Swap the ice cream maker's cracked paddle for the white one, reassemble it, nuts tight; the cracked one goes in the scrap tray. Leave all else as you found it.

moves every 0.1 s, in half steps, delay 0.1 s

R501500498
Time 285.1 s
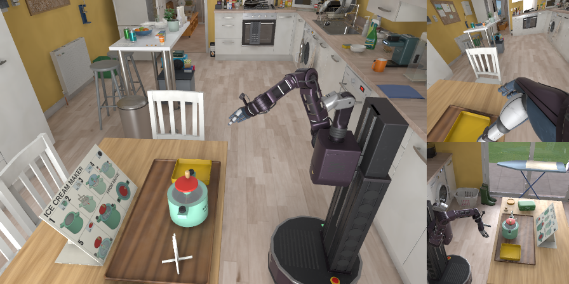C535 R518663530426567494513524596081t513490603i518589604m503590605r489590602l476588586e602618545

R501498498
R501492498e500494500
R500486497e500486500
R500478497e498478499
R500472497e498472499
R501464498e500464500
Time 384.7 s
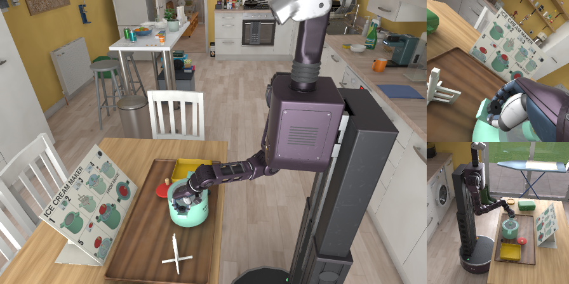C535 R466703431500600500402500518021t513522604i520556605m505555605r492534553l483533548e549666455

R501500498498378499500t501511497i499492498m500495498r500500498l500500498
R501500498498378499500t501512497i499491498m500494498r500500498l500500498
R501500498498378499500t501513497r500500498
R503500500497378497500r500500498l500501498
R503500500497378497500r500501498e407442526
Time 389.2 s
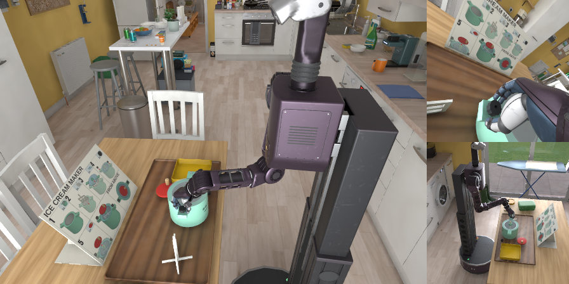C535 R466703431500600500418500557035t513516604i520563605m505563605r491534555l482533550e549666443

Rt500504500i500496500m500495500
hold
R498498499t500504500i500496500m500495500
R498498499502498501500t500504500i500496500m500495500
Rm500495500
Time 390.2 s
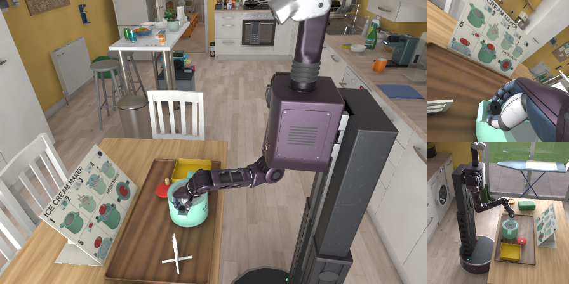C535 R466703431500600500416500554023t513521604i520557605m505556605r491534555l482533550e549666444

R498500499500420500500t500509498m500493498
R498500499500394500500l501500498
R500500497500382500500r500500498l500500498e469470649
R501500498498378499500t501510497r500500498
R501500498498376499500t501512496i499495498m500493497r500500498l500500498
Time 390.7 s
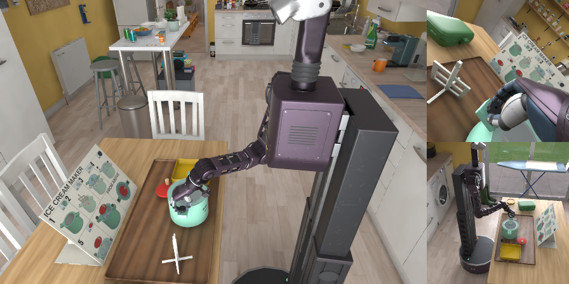C535 R466703431499600501402500478021t513522604i520556605m505555606r491534552l482533547e547664469

R501500498498376499500t501513496i499494498m500492497r500500498
R501500498498378499500r500500498l500501498e409430567
R501500498500378497500r500501498
R501500498498378499500r500501498l500501498
R501498498498378499500
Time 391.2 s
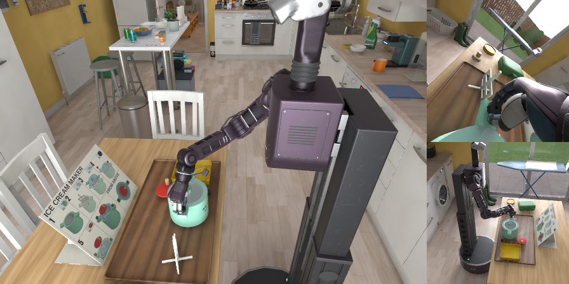C535 R466703431499600501471501404020t513523604i520556605m505555605r492534549l482534544e526648491

R503498497498376499500e400456455
R503498497500380497500e392440448
R501498498500400500500r500501499e405436451
R500498500500426500500e432448456
R502498501500460500500
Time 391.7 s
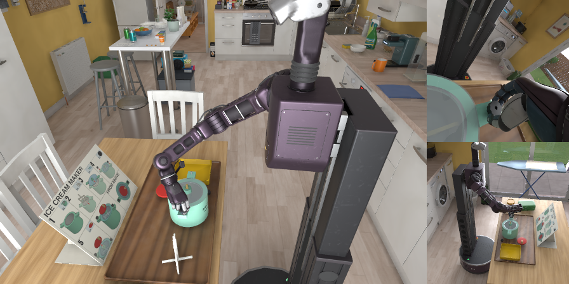C535 R466703431500600499563500422020t513522604i520556605m505554605r492535548l482535543e502635481

hold
R502498501502498501500
hold
hold
R500498500500500500500
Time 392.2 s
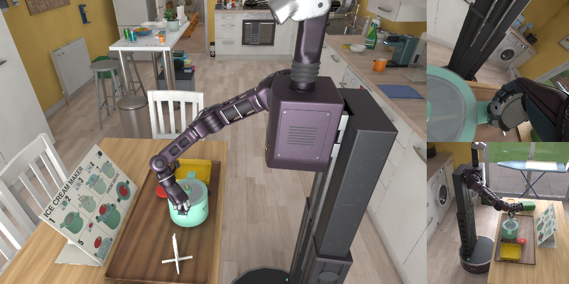C535 R466703431500600500572500430020t512523604i520556605m505555605r492535547l482535543e497632478

hold
hold
hold
Rt501506499i500497500m500496499
R501498498502506501500t500499500i500499500m500499500e496490507
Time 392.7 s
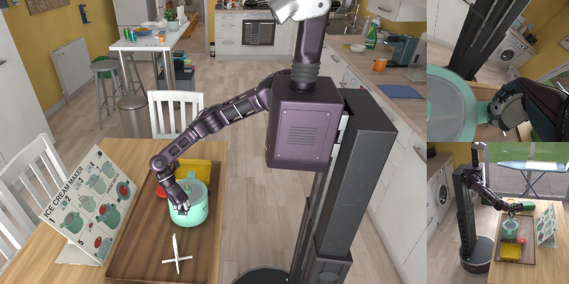C535 R466703431500600500572500430020t512523604i520556605m505555605r492535547l482535543e497632477

R501498498502526501500t500498500i500502500m500502500e502488525
R502500501500550500500t500496500i500504500m500504500
R502500501500582500500t500494500i500507500m500508499r500500501l500500501
R501500498500606500500t500496500i500505500m500508499r500498503l501498502
R503498497499614502500i500502500m500505499r500499505l500499504
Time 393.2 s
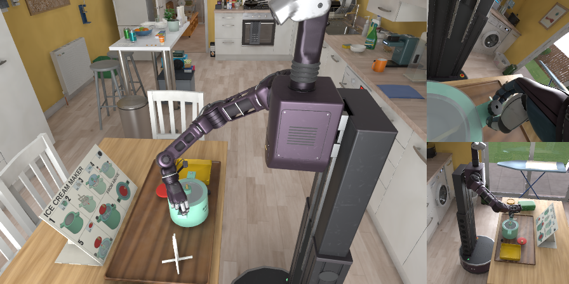C535 R466703432500600501538501408032t512517604i520562605m505561605r492535548l482534544e501631485

R503498497499610502500m500501500r500499503l500499503
R504498493499604502500r500500502e569526542
R502496491497604503500r500500502l500500501e588560519
R502498494497610503500m500499500l501500501e600580496
R500496497499618502500r500500502l501500501
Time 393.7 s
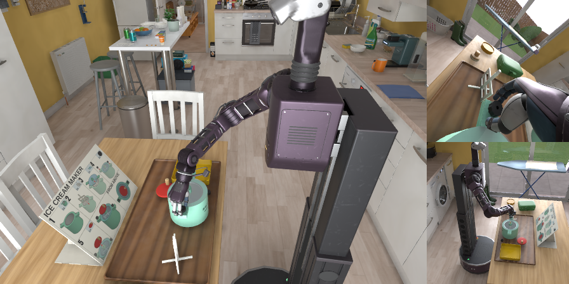C535 R466703431501600501449501414035t512516604i520563605m505564605r492534553l482533547e517637497

R498496499500622503500r500500502l500500501
R497496497500626503500l500500501
R498498499502620504500l500500501
R498498499502604504500r500500501l500500501
R498498499502586504500l500500501
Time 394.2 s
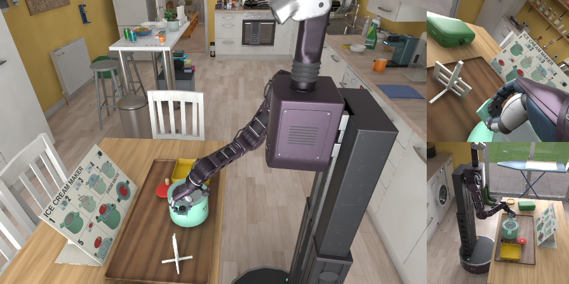C535 R466703431501600500400501497034t512516604i520563605m505563605r492534555l482533549e537657482

R495496496500576503500e545544368
R498498499500572503500e563540326
R504502501501564498500e556522328
R507502501504542498500
hold
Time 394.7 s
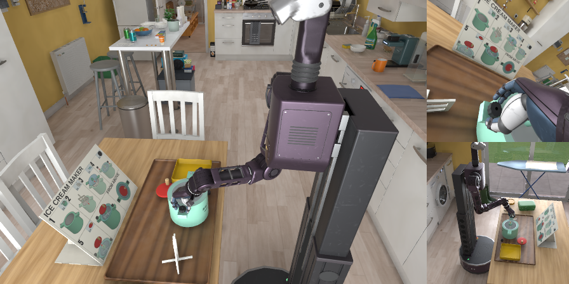C535 R466702431500600499416501554034t512516604i520563605m505563605r492534556l482533550e548666449

Re505498488
R499502504
hold
hold
Rt500504500i500495500m500495500
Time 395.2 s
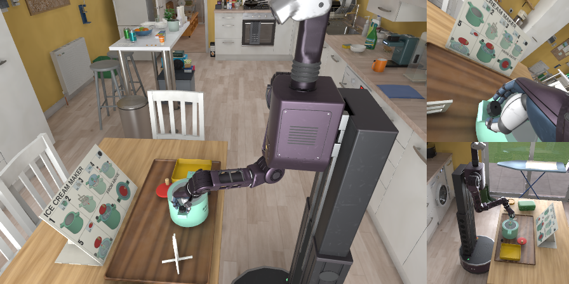C535 R466703431500600500418500557034t512516604i520563605m505563605r492534556l482533550e549666443

R500500500
R500502503500498500500i500495500m500495500
Rt500503500i500495500m500495500
Ri500495500m500495500e498502512
Rt500503500i500499500m500495500
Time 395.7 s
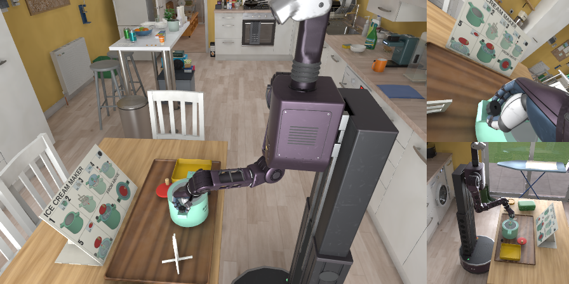C535 R466703432500600500417500556024t513520604i520557606m505556605r492534556l482533550e549666444

R498500499500498500500t500498500m500495500
R500500497500494500500t500502500i499496499m500499500
R501500498500478500500t501508499i499493499m500498499r500500498l501500499
R501500498500454500500t501509498m500498498l501500498e505500559
R501500498500422500500t501509498i499493498m500496498r500500497e496494607
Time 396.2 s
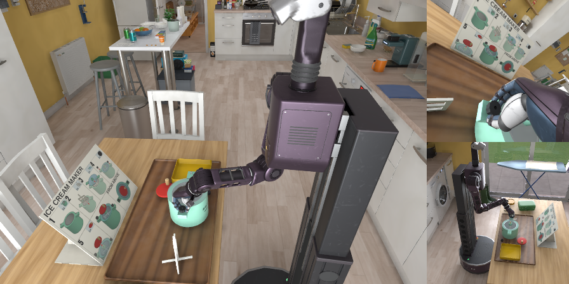C535 R466703432500600500412500548022t513521604i520556606m505554605r492534555l482533549e549666447

R498500499500394500500t500509498l500500498
R501500498498382499500t500510498i499492498m500495498r500500498l500500498
R501500498498378499500t500512497i499491498m500494498r500500498
R501500498498378499500t501513496i499490497m500493497r500500498l501501498
R503500500498376499500t501512497r500500498
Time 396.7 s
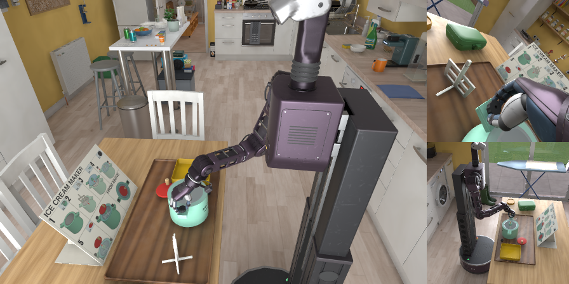C535 R466703432500600501409500458020t512522604i520556606m505554605r492534551l482533546e543661477

R503500500498378499500t502512497r500500498l500500498
R503500503498378499500
R503500503498378499500r500501498l500500499
R503500503500376500500
R504498501500376500500e408466448
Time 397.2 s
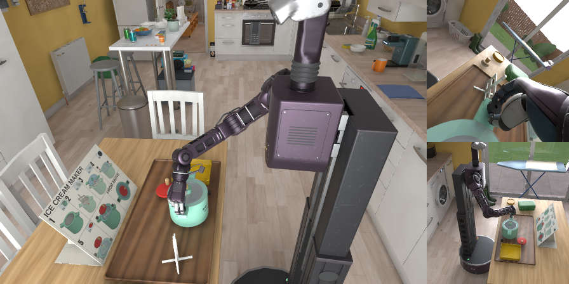C535 R465703431499600500491500400020t512523604i521557606m505555605r492534549l482534544e521644491

R504498501501380498500e397448442
R503498503501400498500t503511497r499501499l500501499e405440449
R502498504501426498500e430448456
R502498504501458498500
hold
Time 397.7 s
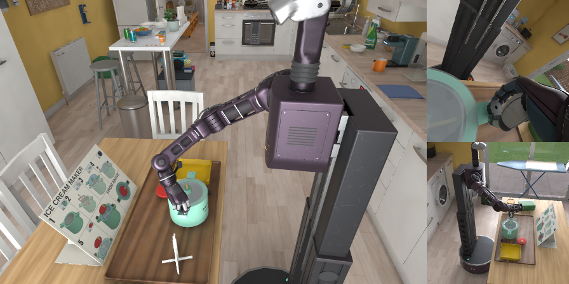C535 R466703431500600499568500427020t511523604i521556605m505555605r491535547l482535543e499633480

hold
Rt504512497r500501499
hold
Rt502506499i499495499m500496499
Rt499500500i500499500m500499500r500499500e495492503
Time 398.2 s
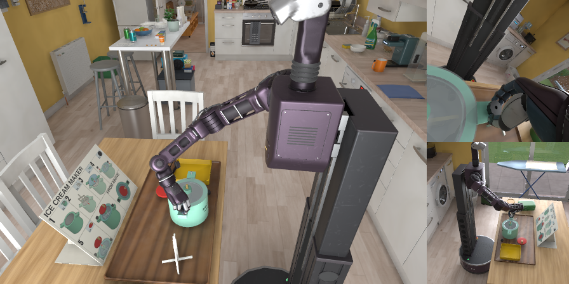C535 R466703431500600499570499429020t511523604i521556605m505554605r491536547l482535543e498632478

R500498506502512501500t500498500i500502500m500502500
R500500506502534501500t500496500i500504500m500504500e510490532
R502500504502566501500t501493500i500507499m500507499r500500501l500500501
R502500501501596498500t501495500i499506499m500507499r500499503l500499503
R503500500500610500500i499503499r500499506l501498504
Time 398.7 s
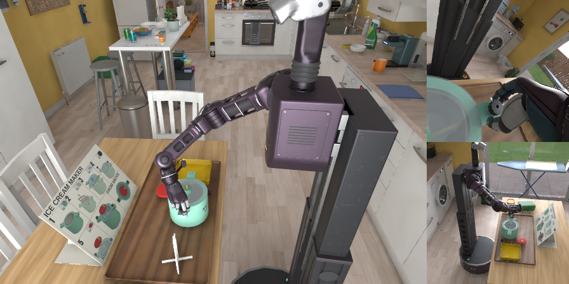C535 R466703432500600500546500411032t511517604i521562605m505561605r492535548l482535543e500630484

R501498498500610500500t501499500i499500500m500501500l500499504
R502498494499608502500e563516553
R502498491497606500500r500500502l500500502e581548529
R501498493499606502500r500500502e593570508
R500498497500612503500l500500501
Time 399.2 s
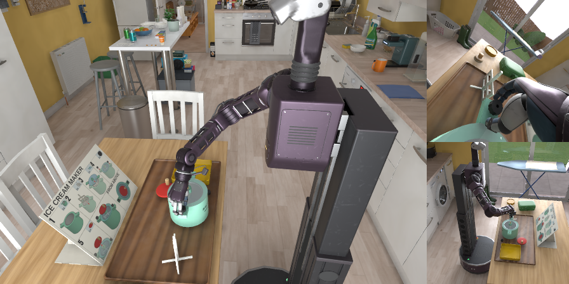C535 R466703432501600500456501410036t512515604i520563605m505564605r492534554l482533548e515635498

R498498499500620503500l500500501
R497498497500624503500r500500501
R497498497500624503500
R498498499500612503500l501500501
R498498499502596501500
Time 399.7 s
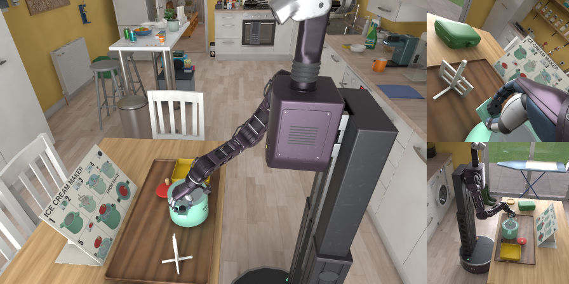C535 R466703432501600499401501489036t512515604i520563605m505564605r492534555l482533549e536655486

R495498496503582503500e532542388
R495498496503574503500e554544339
R500500497502570501500e562532314
R507502501501554498500e543512353
R506502500503530500500
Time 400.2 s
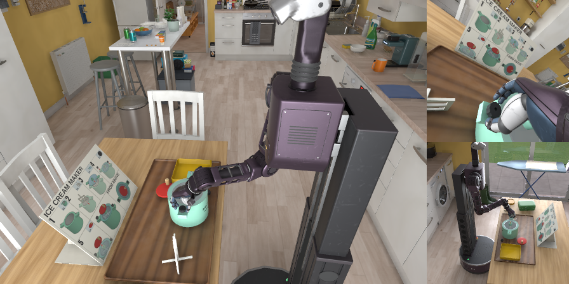C535 R466702431500600498414501551035t512515604i520563605m505564605r492534556l482533550e547666453

hold
hold
hold
R501500498501500498500t500505500i500496500m500496500
hold
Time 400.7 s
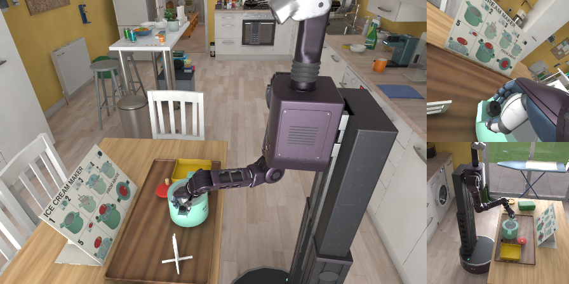C535 R466703432500600500418500558035t512516604i520563605m505563605r492534556l482533550e549666444

R498500499501498498500i500496500m500496500
R498500499t500503500i500496500m500496500
Rt500503500i500496500m500496500
R500500497500498500500t500498500i500496500m500496500
Ri500501500m500496500
